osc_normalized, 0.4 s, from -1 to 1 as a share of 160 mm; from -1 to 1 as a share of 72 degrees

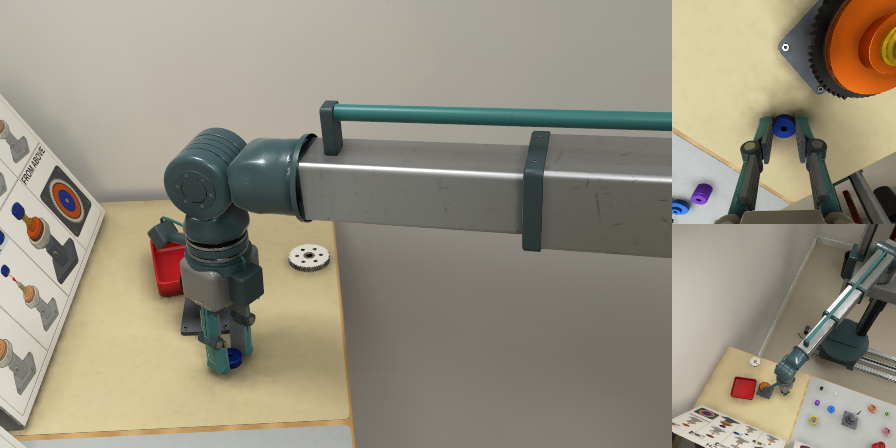R 823 -274 17, 0 0 -100, -65 -76 0, 25. Camera 733 430 634, -4 -84 -54, -100 5 -1

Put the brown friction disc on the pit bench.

[0.000, 0.000, 0.000, 0.000, 0.000, 0.000, -0.04]
